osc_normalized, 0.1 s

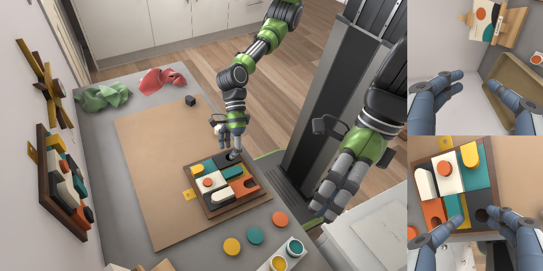R 414 38 870, 20 15 -97, -10 -98 -17, 38, tips 0 -28 145, 12 27 146, -12 27 147. L 460 395 1161, 79 36 -50, -46 -21 -86, 38, tips 0 28 145, 12 -27 147, -12 -27 147. Base. Camera 700 478 1542, -27 -60 -76, -91 42 -1

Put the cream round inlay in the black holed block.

[-0.039, -0.152, -0.007, -0.020, 0.050, -0.095, 0.39, 0.000, 0.000, 0.000, 0.000, 0.000, 0.000, 0.000, 0.000, 0.000, 0.000, -0.002, 0.001, 0.000, 0.000, 0.000, 0.39, 0.000, 0.000, 0.000, 0.000, 0.000, 0.000, 0.000, 0.000, 0.000, 0.000, 0.000, 0.000]
